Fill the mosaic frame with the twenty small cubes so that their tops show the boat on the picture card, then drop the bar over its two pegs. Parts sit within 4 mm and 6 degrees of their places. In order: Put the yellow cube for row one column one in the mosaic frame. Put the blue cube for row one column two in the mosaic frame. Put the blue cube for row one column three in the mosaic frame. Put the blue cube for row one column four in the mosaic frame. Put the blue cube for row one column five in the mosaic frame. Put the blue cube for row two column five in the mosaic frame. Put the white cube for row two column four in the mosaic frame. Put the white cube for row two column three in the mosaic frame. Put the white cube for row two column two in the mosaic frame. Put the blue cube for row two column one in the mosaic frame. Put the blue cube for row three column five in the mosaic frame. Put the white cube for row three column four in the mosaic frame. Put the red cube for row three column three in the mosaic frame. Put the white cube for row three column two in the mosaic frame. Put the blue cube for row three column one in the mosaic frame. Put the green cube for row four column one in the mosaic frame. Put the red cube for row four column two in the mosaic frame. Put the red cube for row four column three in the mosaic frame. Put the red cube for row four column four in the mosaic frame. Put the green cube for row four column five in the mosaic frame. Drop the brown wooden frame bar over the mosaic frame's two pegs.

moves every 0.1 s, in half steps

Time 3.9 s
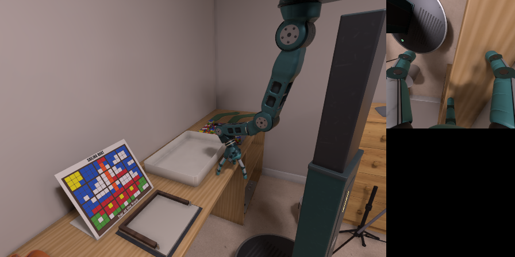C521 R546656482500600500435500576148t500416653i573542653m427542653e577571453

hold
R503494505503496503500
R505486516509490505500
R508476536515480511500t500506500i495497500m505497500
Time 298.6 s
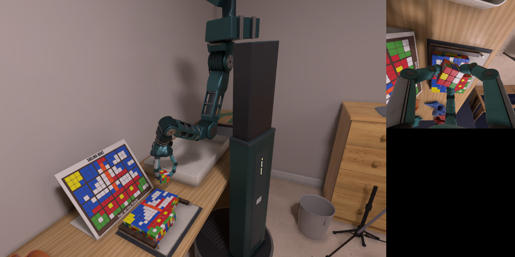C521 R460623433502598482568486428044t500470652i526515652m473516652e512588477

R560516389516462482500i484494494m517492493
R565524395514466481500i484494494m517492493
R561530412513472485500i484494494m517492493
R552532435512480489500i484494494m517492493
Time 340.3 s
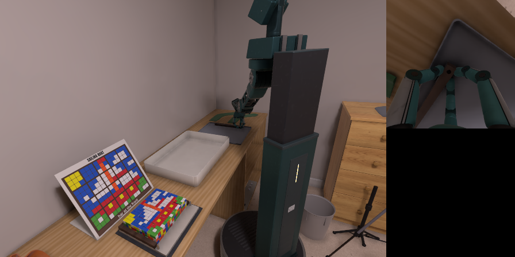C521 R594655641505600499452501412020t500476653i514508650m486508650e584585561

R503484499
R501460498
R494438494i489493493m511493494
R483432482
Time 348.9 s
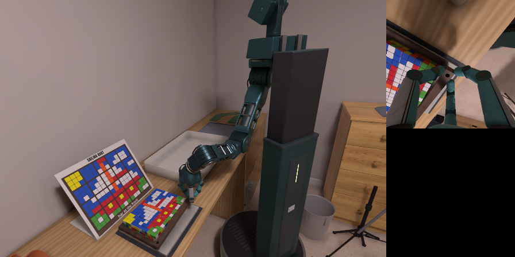C521 R489641419498600507587505452023t500478652i515509651m482510652e549597455

R494512506497498497500i499498499m506493497
R496512507t500507497i499498499m505493496
R499512504m506494496
R501512503m506494496
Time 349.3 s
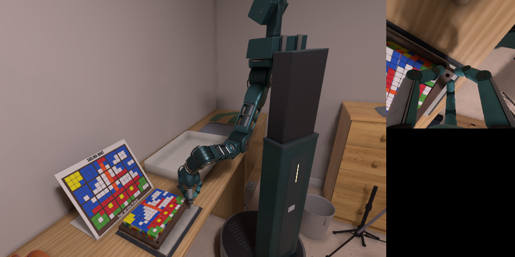C521 R488644420500600506588503453023t500478652i515509651m482510651e548598456

R502514501497500501500m505494497
R502516501495500503500m505494497
R501516503492500504500m505494497
R499510502m505494497
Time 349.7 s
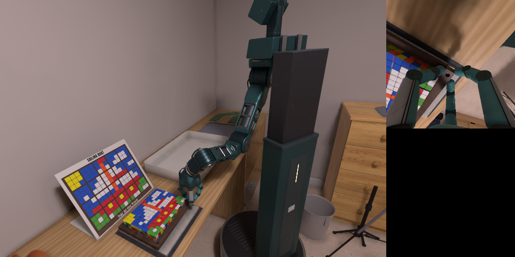C521 R489647420498600503588503453023t500478652i515509651m482510651e550600458

R499504502497502501500m506494497
Rm506494497
Ri498500499m506494497
Ri498500499m506494497
Ri497500499m506494497
Rt500505498i498500500m505495498
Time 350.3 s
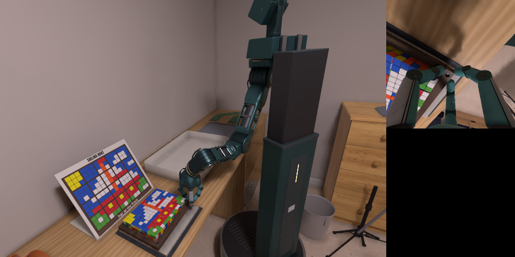C521 R488648421498600501588503453024t500478652i515509650m482510651e550600459

Rt500502499i499500500m502498499
R501500503t500499500i501500500m499500500
Rt500499500i501501500m499501500
Rt500498500i502501500m498501500
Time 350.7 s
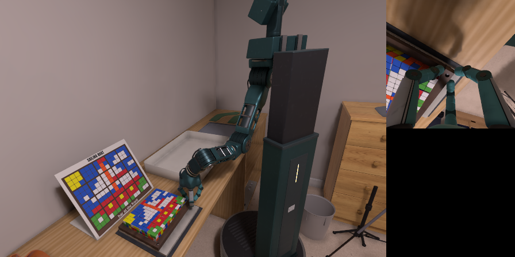C521 R489648421498600501588503453026t500476653i516509651m481511652e550600459

Rt500498500i503502500m498501500
Rt500496500i506503501m496502500
Ri507504501m495503500
Rm496502501
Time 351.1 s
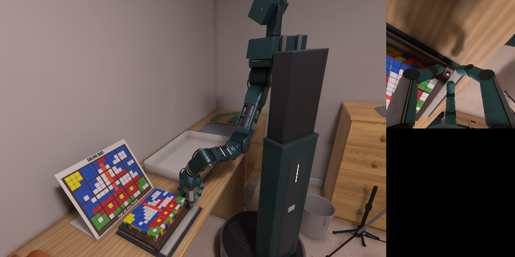C521 R489648421498600501588503452036t500472653i521512651m477513652e550600459

Rt500499500i504502501
hold
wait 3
R500498500
R503486499
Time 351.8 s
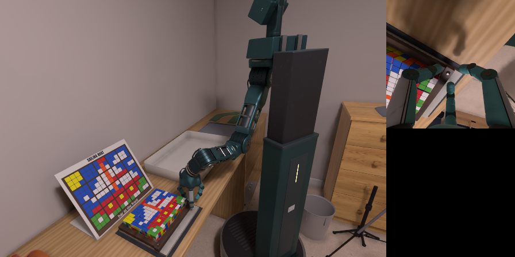C521 R489648421498600502588503452041t500471653i525514652m475514652e550600459

R504470499
R510452501
R520436504
R530432505
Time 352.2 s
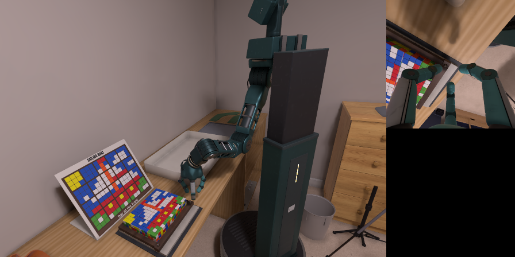C521 R492636421497600501588503452041t500471653i525514652m475514652e551600459

R536434505
R534446506
R523462505
R512482502
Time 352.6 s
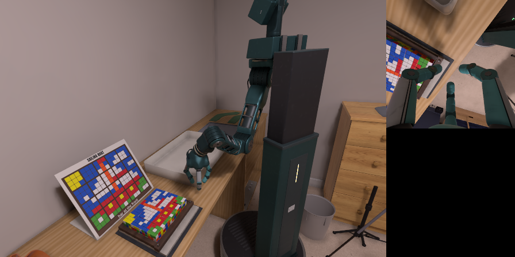C521 R498626422497600501588503452041t500471653i525514652m475514652e552601457

hold
R500500500
hold
hold
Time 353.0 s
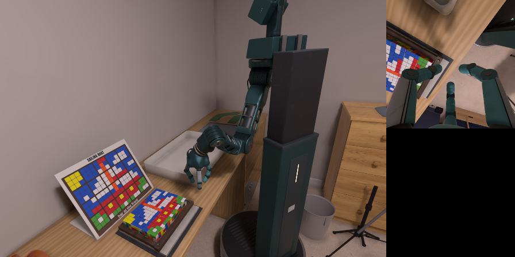C521 R498626422498600501588503452041t500471653i525514652m475514652e552600457

hold
hold
hold
hold
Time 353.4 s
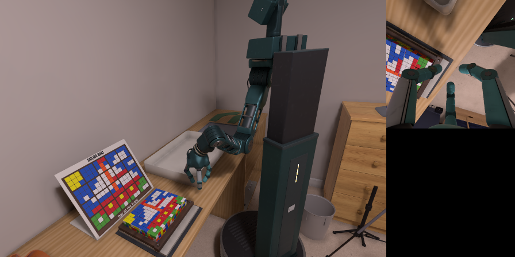C521 R498626422498600501588503452041t500471653i525514652m475514652e552600457

done
